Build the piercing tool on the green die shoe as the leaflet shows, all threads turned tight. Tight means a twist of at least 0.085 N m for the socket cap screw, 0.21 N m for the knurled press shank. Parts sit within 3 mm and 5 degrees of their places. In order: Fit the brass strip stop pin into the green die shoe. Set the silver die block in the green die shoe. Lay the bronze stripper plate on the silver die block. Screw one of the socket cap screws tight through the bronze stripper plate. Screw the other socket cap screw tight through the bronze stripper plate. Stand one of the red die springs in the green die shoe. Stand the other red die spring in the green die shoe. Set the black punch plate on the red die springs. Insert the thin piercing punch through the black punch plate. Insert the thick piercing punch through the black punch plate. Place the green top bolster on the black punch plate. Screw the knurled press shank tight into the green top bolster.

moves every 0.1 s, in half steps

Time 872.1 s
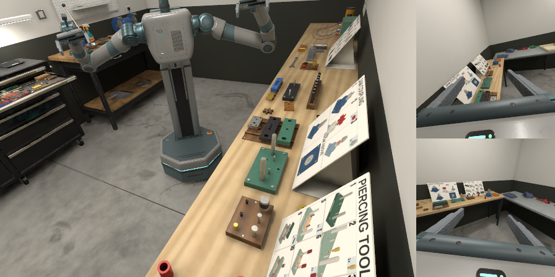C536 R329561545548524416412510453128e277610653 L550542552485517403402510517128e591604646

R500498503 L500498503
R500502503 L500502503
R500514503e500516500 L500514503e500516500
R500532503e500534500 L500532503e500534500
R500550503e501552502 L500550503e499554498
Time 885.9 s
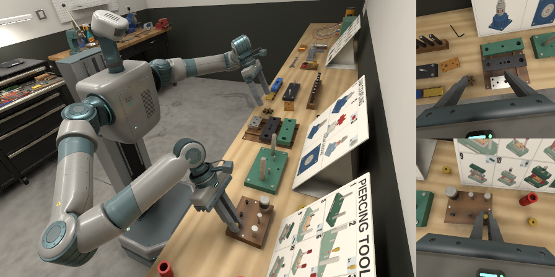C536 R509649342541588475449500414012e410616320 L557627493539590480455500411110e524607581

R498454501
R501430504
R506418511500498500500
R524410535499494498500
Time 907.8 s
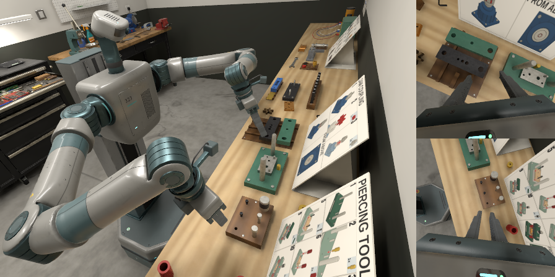C536 R497626336527594521562500421023e403601316 L546640451536593493512488401082e538591535

L556500613495448516500
L557500612495448516500
L560502610495450516500
L564502607494450515500e483506583
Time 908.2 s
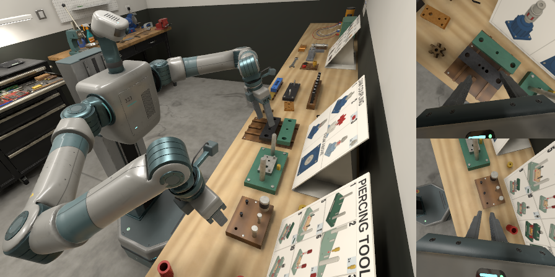C536 R497626336527594521562500421023e403601316 L555640467529596499538487409082e536593549

L565502606492450516500e481504577
L568500604492450516500e480502570
L572500601494450515500
L575500599494450515500
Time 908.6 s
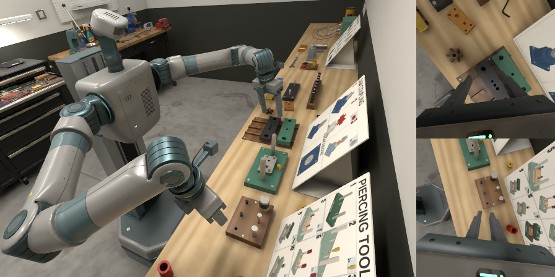C536 R497626336527594521562500421023e403600316 L566641482521598502562488422082e533593561

L576502598494450515496
L578502596494450515500
L580500595494450515495
L581500594494450515500
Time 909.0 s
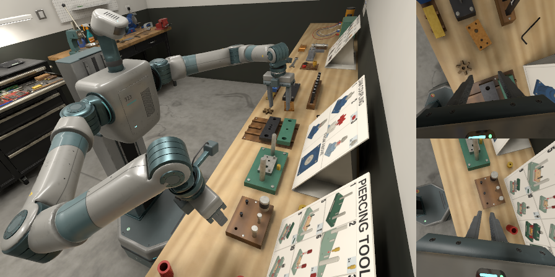C536 R497626336527594521562500421023e403600316 L578641497511599503581492441073e531594568

L581500594494450515497
L582502591494450515500
L579506588494452512500
L566524573496460511500
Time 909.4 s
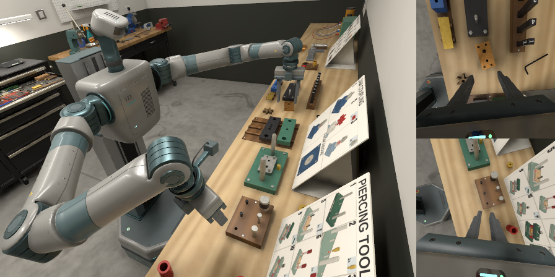C536 R497626336527594521562500421023e403600316 L590642510502600501593498464070e530594569

L545542553498470507500
L526540531498482504500
L512526516
L505510506
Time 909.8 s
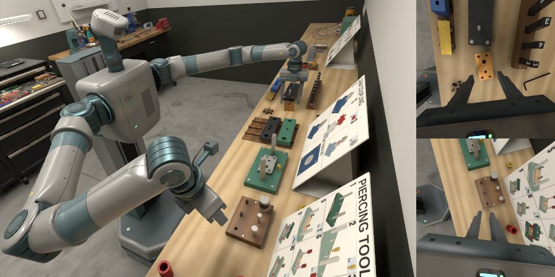C536 R497626336527594521562500421023e403600316 L595647515499600500597500474070e530596569

hold
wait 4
L497498500
L496498498
hold
